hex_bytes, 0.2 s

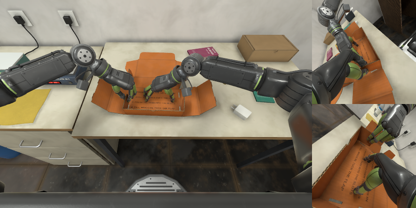R 17 503 379, -1 100 3, -100 -2 9, 96, tips 16 -10 123, 24 106 124, 4 108 124, -10 40 66, -22 39 60. L -120 460 352, 1 100 -1, -100 1 1, 0, tips 15 -40 124, 24 -51 125, 8 -53 126, -10 -41 57, -21 -40 52. Base. Head 0 55. Camera 518, 0 82 57, 100 0 0

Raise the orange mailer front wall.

8008008008008008000008008008008008008008167EF8098008008008008008008BF802774800800800FFF8008008008087FE80D8008008008008008007FB7F27EA800800800800800
